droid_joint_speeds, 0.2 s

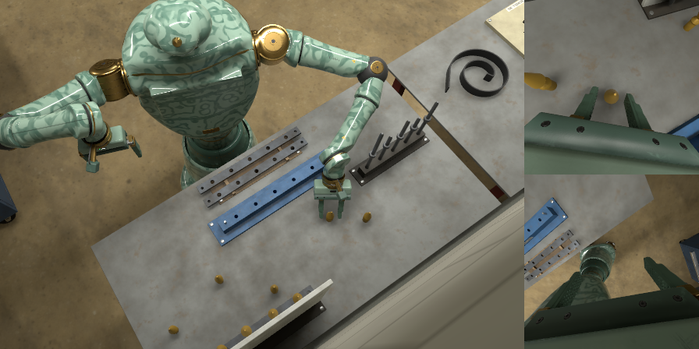R joints 126 60 -76 126 -112 144 -162, 327 -251 324, 0 0 -100, 0 -100 0, 110. L joints 72 68 -81 112 69 -59 55, 540 317 33, 55 -14 -82, -25 -97 0, 47. Torso joints 299. Base. Camera 902 68 1394, -37 5 -93, 22 97 -4

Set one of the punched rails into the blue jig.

[0.00, 0.00, 0.00, 0.00, 0.00, 0.00, 0.00, 0.00, 0.25, 0.35, 0.16, 0.48, 0.47, -0.37, 0.01, 0.57, 0.000, 0.000, 0.000, 0.00]
